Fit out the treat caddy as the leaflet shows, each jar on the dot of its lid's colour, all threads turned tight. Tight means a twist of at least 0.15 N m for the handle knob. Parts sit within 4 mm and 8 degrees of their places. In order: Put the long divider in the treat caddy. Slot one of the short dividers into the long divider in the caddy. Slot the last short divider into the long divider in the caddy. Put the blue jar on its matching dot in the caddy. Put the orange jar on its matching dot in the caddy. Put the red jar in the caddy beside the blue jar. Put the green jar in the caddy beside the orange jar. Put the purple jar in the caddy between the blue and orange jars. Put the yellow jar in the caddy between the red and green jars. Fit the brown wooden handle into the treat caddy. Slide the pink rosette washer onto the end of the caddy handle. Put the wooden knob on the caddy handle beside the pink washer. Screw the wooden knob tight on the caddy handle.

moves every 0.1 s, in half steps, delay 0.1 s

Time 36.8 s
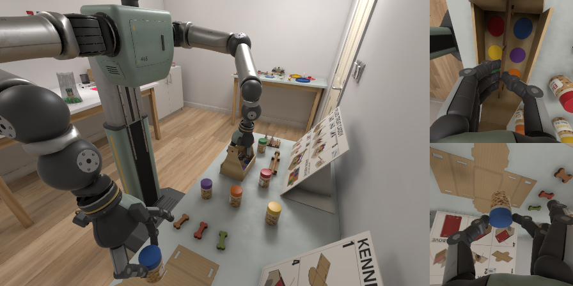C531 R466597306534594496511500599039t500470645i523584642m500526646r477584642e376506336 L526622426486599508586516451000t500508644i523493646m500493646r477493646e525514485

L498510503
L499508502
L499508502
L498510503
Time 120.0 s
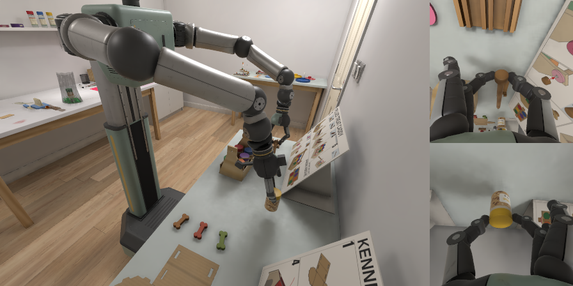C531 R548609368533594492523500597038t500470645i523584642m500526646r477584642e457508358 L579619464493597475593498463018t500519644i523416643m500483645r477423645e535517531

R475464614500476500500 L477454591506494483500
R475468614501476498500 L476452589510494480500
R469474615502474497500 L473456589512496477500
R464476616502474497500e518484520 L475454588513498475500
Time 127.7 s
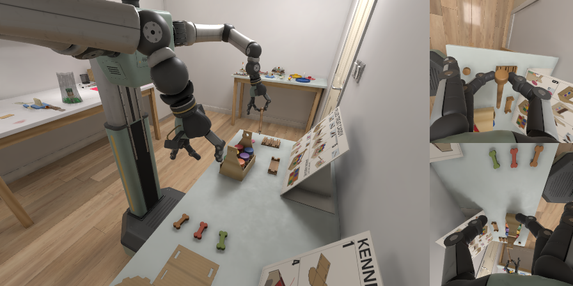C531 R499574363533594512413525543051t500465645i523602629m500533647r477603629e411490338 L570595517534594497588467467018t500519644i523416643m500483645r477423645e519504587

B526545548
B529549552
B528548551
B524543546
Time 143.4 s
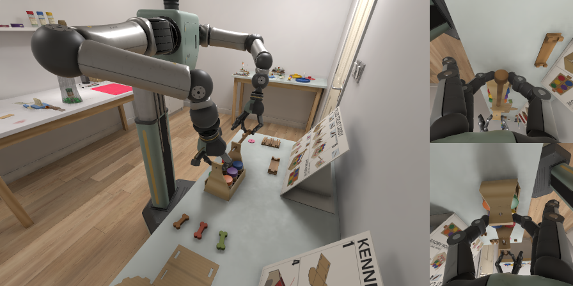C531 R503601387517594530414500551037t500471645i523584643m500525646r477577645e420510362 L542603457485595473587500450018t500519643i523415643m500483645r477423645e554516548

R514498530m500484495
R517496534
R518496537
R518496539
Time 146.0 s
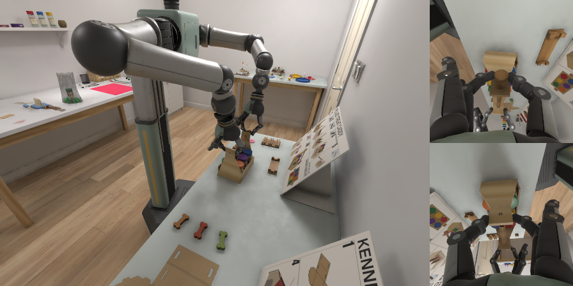C531 R517601411517594530414500551037t500471645i523584643m500525646r477577645e442508358 L541603455484595473586500449018t500519643i523415642m500483645r477423645e553516546

L496496495
L493496496
L493498496
L493498496
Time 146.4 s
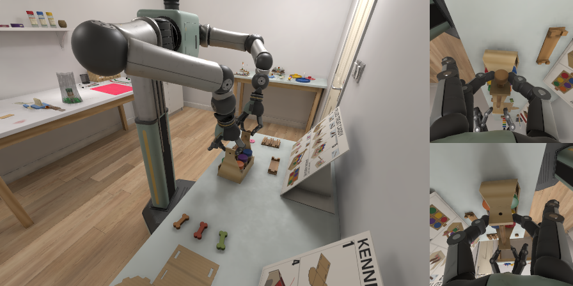C531 R516601411517594529414500551037t500471645i523584643m500525646r477577645e442508358 L541603454484595473586500449018t500519643i523415642m500483645r477423645e553516545

hold
hold
hold
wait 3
L497496501500502500500
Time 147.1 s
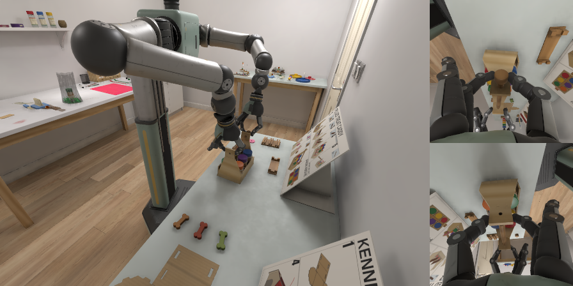C531 R516601411517594529414500551037t500471645i523584643m500525646r477577645e441508358 L541603453484595473586500449018t500519643i523414642m500483645r477423645e553516544

L500496504501502498500
L500498504
hold
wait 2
L496498500
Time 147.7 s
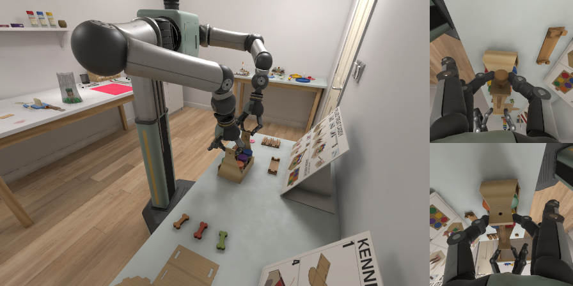C531 R516601411517594530414500551037t500471645i523584643m500525646r477577645e442508358 L541603454484595474586500448018t500519643i523414642m500483646r477423645e553516544

L495498497
L494498494
L493496493
L491496492
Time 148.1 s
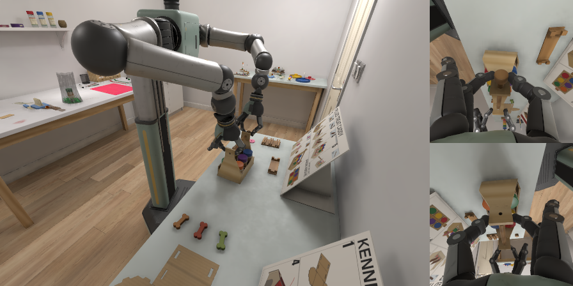C531 R516601411517594529414500551037t500471645i523584643m500525646r477577645e441508358 L541603453485595475586500448018t500519643i523414642m500483646r477423645e553516543

L490496489
hold
hold
Rt500504500i500504497m500499500r500499501
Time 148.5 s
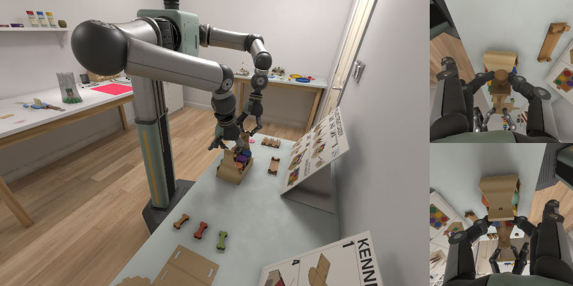C531 R517601411517594530414500551018t500478643i523584643m500514643r477577645e442508358 L540603452484595474586500448018t500519643i523414642m500483646r477423645e553516542

Rt500500501i500506496m500504503r500503499
Ri500509494r500507497
Ri500510493r500509495
Rt500494502i500513491m500509502r500518489
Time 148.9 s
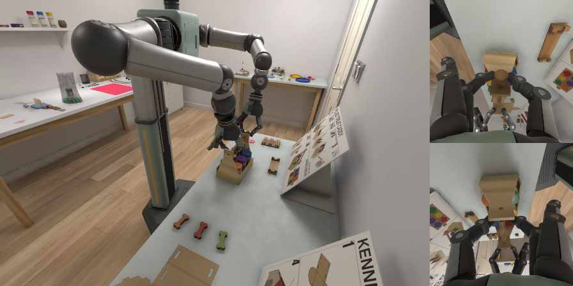C531 R517601411517594530414500551019t500479643i523587641m500516645r477582643e442508358 L540603452484595474586500448018t500519643i523414642m500483646r477423645e553516542

Rt500492502m500509502r500517489
Rt500494501m500508501r500515489
Rt500497500
Ri500504497
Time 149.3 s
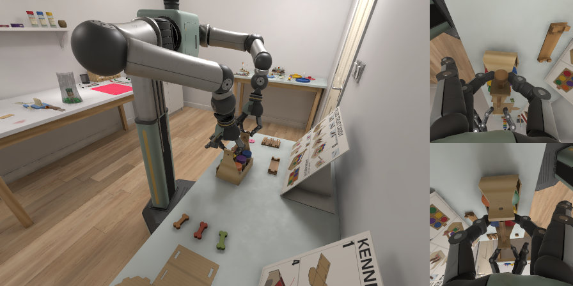C531 R516601411517594530414500551035t500473645i523597634m500525647r477601631e442508358 L540603452484595474586500448018t500519643i523414642m500483646r477423645e553516542

Ri500504497 L500500504497502501500
Ri500504496 L501500505496502502500
Ri500504496 L500500504496502502500
hold
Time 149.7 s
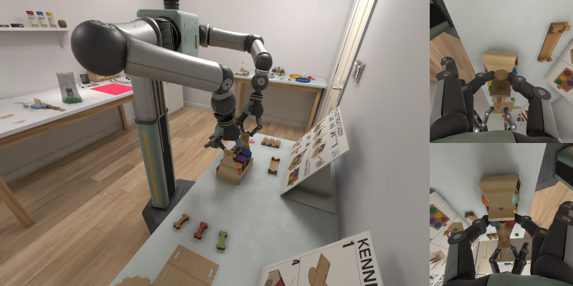C531 R516601411517594530414500551035t500472645i523599633m500525647r477601631e442508358 L540603452483595473585500447018t500519643i523414642m500483646r477423645e553516543

Ri500504496
L499498502
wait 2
Ri500504496 L497498501
L496498500
L495498497
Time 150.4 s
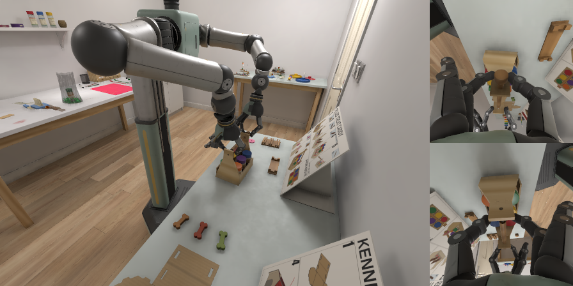C531 R516601411517594530414500551035t500472645i523598633m500526647r477601631e442508358 L540603452483595472585500447018t500519643i523414642m500483646r477423645e553516544

L495498497
Ri500504496 L493498496
L493498493
hold
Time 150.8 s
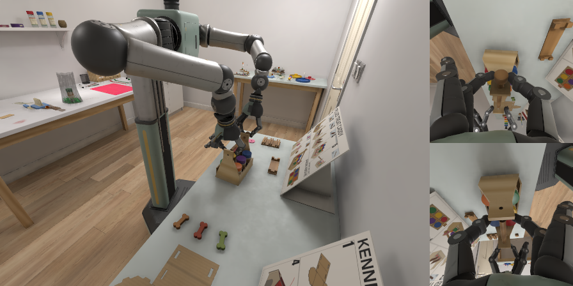C531 R517601411517594530414500551035t500472645i523598633m500526647r477601631e442508358 L539603450483595472585500447018t500519643i523414642m500483646r477423645e553517542

Ri500507494
hold
Ri500504496
Ri500501499
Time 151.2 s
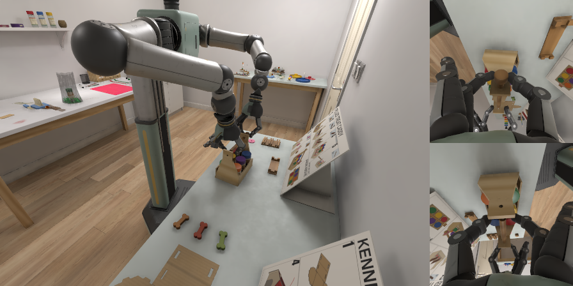C531 R516601411517594530414500551035t500472645i523603629m500526647r477601631e442508358 L539603450483595472585500447018t500519643i523414642m500483646r477423645e552517542

hold
Ri500503497
Ri500503497
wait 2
L500496504504500498500
L500496507507498497500
L500496504505498496500
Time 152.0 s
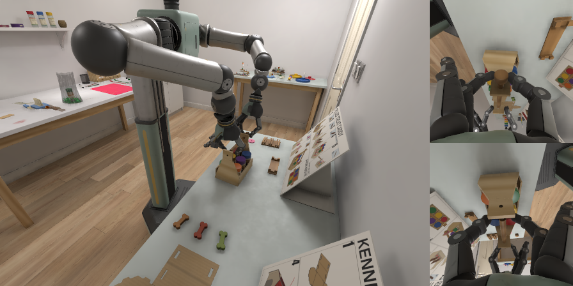C531 R517601411517594530414500551035t500472645i523601631m500526647r477601631e442508358 L539603450483595473585500447018t500519643i523414642m500483646r477423645e552516541

hold
hold
hold
hold
hold
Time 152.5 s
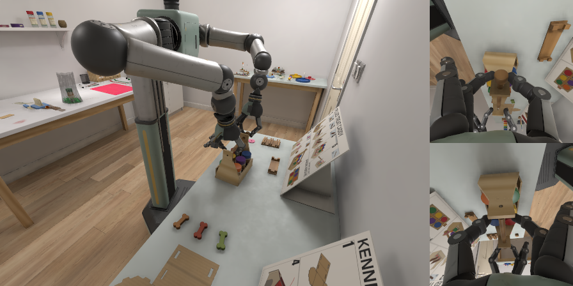C531 R516601411517594530414500551035t500472645i523601631m500526647r477601631e442508358 L539603450485596476585500448018t500519643i523413642m500483646r477423645e552515540

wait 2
L498498503
hold
L497498501
L495498497
L493498496
L495498497
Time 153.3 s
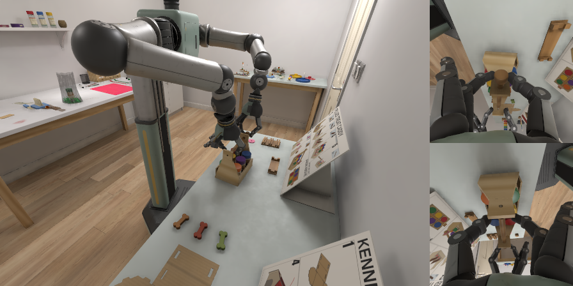C531 R517601411517594530414500551035t500472645i523601631m500526647r477601631e442508358 L539603450485596476585500448018t500519643i523413642m500483646r477423645e552515539

L496498495
L494498494
Lt500472485m500542474
hold
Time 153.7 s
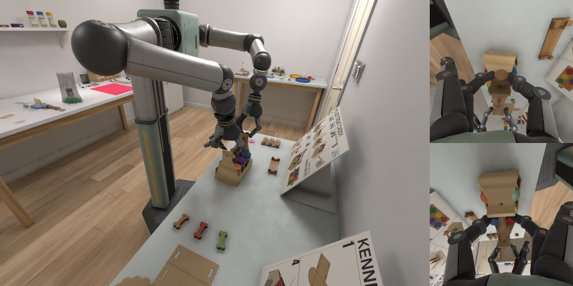C531 R517601411517594530414500551035t500472645i523601631m500526647r477601631e442508358 L538603449485596476585500448018t500519643i523413642m500483646r477423645e552515538

hold
hold
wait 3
L500500504497500501500
L500500507496500502500
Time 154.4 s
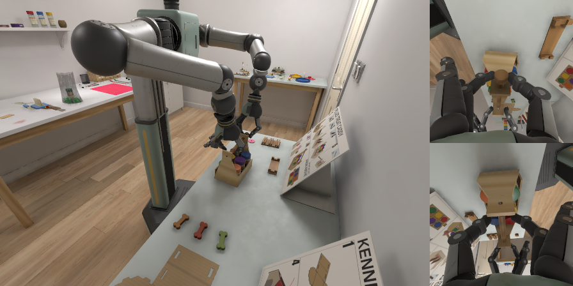C531 R516601411517594530414500551035t500472645i523601631m500526647r477601631e442508358 L538603448485596476585500448018t500519643i523413642m500483646r477423645e551515538

L500500507
hold
hold
hold
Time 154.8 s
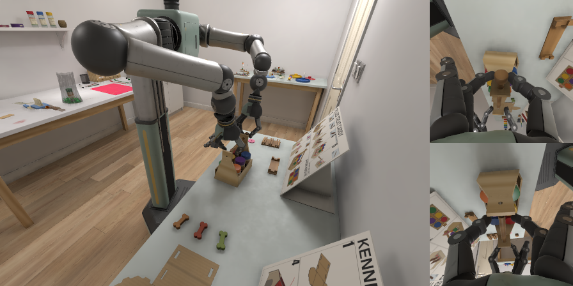C531 R517601411517594529414500551035t500472645i523601631m500526647r477601631e442508358 L538603449484595474585500448018t500519643i523413642m500483646r477423645e552516539

L496498500
L495498497
L495498497
L495498497
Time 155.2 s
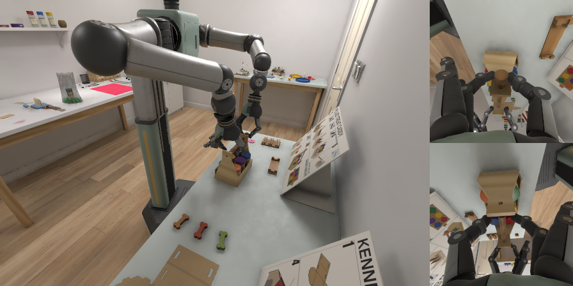C531 R516601411517594530414500551035t500472645i523601631m500526647r477601631e442508358 L538603448484595474585500448018t500519643i523413642m500483646r477423645e552516539

L495498497
L495498497
L497498498
hold
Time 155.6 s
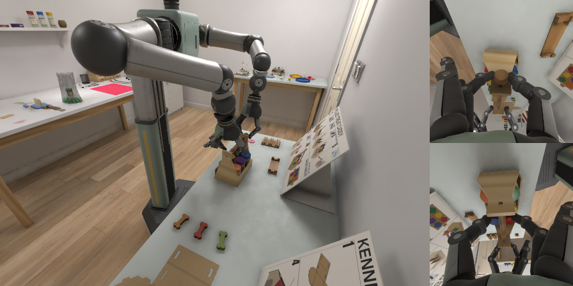C531 R516601411517594530414500551035t500472645i523601631m500526647r477601631e442508358 L537603447484595474585500448018t500519643i523413642m500483646r477423645e551516538

hold
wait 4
L496498500
L495498497
L494498494
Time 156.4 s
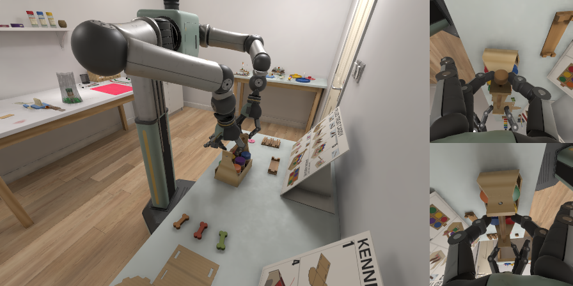C531 R516601411517594530414500551035t500472645i523601631m500526647r477601631e442508358 L537603447484595474585500448018t500519643i523413642m500483646r477423645e551516537

L493498493
L493498493
L494498494
L493498496
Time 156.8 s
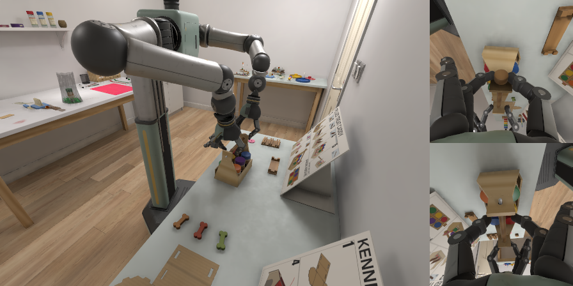C531 R516601411517594530414500551035t500472645i523601631m500526647r477601631e442508358 L536603445484595474585500448018t500519643i523413642m500483646r477423645e551516535

L495498497
hold
hold
hold
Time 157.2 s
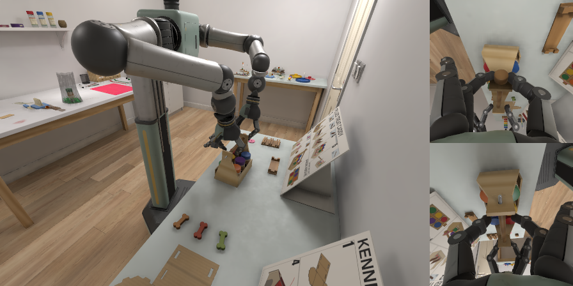C531 R517601411517594530414500551035t500472645i523601631m500526647r477601631e442508358 L535603444484595474585500448018t500519643i523413642m500483646r477423645e550517534

L497500501
hold
hold
L499498502
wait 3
R498468503m500501500 L496500502t500474487m500539477
R498444503t500496500m500505500 Lt500488495i500499499m500520492
R496460502t500494500m500506500 Lt500501500i500499500m500501500
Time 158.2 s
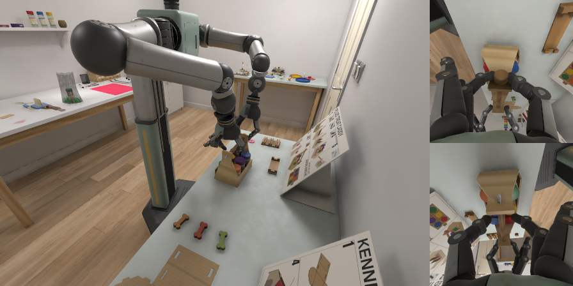C531 R517599411518594530414500551036t500472645i523601631m500526647r477601631e441508359 L535603444484595474585500448018t500519643i523413642m500483646r477423645e550517534

R497486501m500505500 Lm500499500
Li500499499
Lt500500499
L498498503t500502500m500499500r500498499
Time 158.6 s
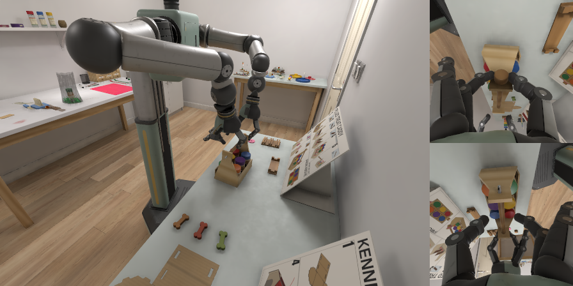C531 R516594411517594529414500551047t500467645i523601631m500531647r477601631e439507359 L535603444484595474585500448023t500521644i523414642m500480646r477423645e550517534

L500494504t500506501i500497499m500494500r500494497
L501488505t500511501i500490493m500490500r500485492
L502480508i500490493m500492500r500483490
L504462512t500505501i500491493r500485490
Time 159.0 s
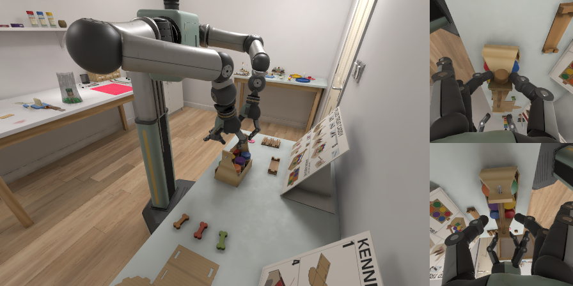C531 R516594411517594530414500551047t500467645i523601631m500532647r477601631e439507359 L535602444484595474585500448032t500525644i523410639m500475646r477416642e550516535

L508448521r500489492
L523450554502500497500r500493494
L537460588501498494500i500496497r500496496
L545476607502498492500i500496496
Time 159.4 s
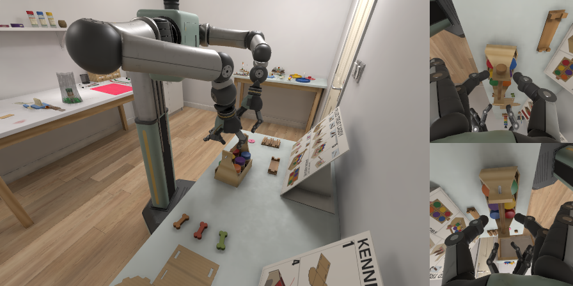C531 R516594411517594530414500551047t500467645i523601631m500532647r477601631e440507359 L538593450485596475585499448042t500531645i523402634m500471646r477399631e553511541

L546492613504500490500i500496496r500496496
L545500614505500489500r500496496
L544502612504498486500
L546504613504498486500e493486596
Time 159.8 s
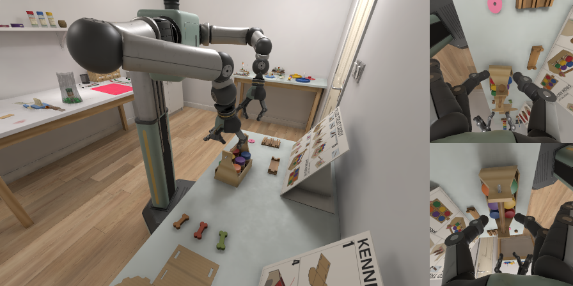C531 R516594411517594530414500551047t500467645i523601631m500532647r477601631e439507359 L549591474493597476585494448042t500531645i523398630m500471646r477402633e555507563

L545506614507498485500e489486591
L545508614507498485500e482490590
L545508614507496485500r500496496
L543506613506496483500
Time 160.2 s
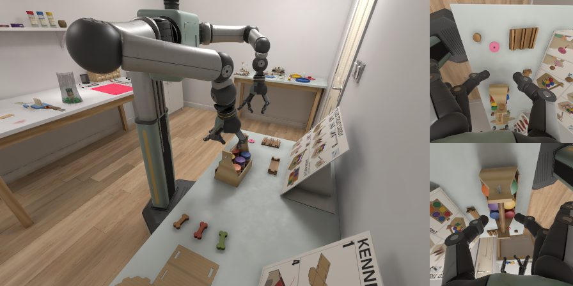C531 R516594411517594530414500551047t500467645i523601631m500532647r477601631e439507359 L561592502506598480585485450042t500531645i523398629m500471646r477402633e551504589

L543508613509496482500
L543508613510496480500
L542506612510496480500r500496496
L542506615511494481500e459496567
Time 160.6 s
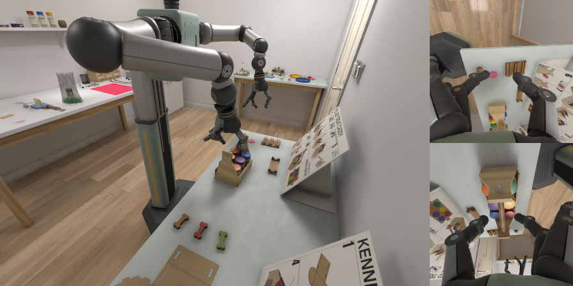C531 R516594411517594530414500551047t500467645i523601631m500532647r477601631e439507359 L570594523518597485584477451042t500531645i523398629m500471646r477402633e545505603

L541506609511494481500e459496559
L533506588509494485500
L522504563509496489500r500496496
L511500532506498494500
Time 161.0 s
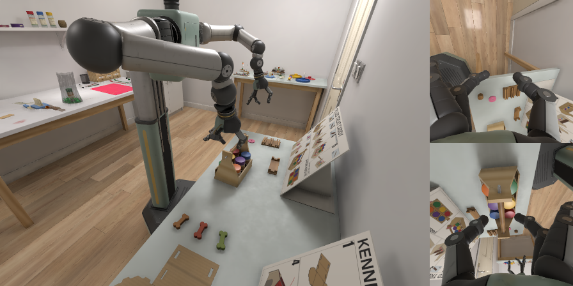C531 R516594411517594529414500551047t500467645i523601631m500532647r477601631e439507359 L579596546531595494583469453042t500530645i523398629m500471646r477403634e535504617

hold
hold
L497500501r500496497
hold
